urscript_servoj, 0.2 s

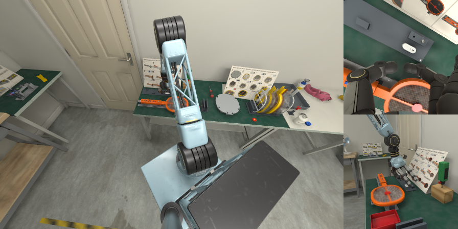R joints 17 48 -6 100 13 21 74, 750 -261 76, 19 -6 -98, -27 -96 1, 13, tips 0 -19 158, 30 124 157, 0 17 160, -30 124 157. Torso joints 571. Camera 0 163 911, 47 -31 -82, -55 -83 0
servoj([0.2902, 0.8401, -0.1006, 1.7398, 0.2254, 0.3725, 1.2875])
rq_move(233)
set_thumb([0.000, -0.019, 0.158])
set_index([0.030, 0.124, 0.157])
set_middle([0.000, 0.017, 0.160])
set_ring([-0.030, 0.124, 0.157])
set_torso([0.571])

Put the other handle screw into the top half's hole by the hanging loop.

servoj([0.2846, 0.9315, -0.1835, 1.5512, 0.2961, 0.5659, 1.4497])
set_index([0.030, 0.125, 0.157])
set_ring([-0.030, 0.124, 0.158])
